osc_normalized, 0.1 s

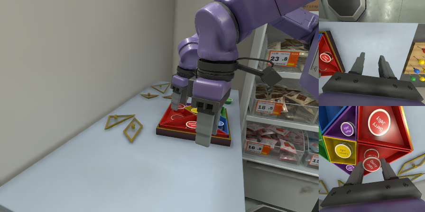R 559 35 76, 14 -5 -99, 32 95 0, 51. L 420 340 153, 0 0 -100, 18 98 0, 41. Base. Camera 402 675 355, 32 -86 -40, -93 -36 1

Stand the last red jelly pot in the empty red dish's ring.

[0.000, 0.000, -0.016, 0.000, 0.000, 0.000, -0.03, 0.000, 0.000, 0.000, 0.000, 0.000, 0.000, 0.12, 0.000, 0.000, 0.000]
